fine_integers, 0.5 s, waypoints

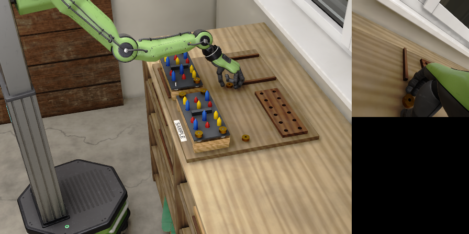R 627 -403 33, 0 0 -100, 80 -61 0, 35, tips 15 22 124, 24 72 126, 7 72 125, -10 40 66. Base. Camera -204 -1736 1060, 33 73 -60, 90 -43 -4
62738,-40335,3298,-28121,-13944,30,3525,1503,2187,12402,2363,7188,12553,665,7237,12483,-991,3996,6623,0,0,0

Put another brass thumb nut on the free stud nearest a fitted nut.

62732,-40376,3314,-28143,-13932,41,2368,1509,2829,12451,2364,6371,12558,664,6522,12538,-989,3999,6591,-5,0,-4
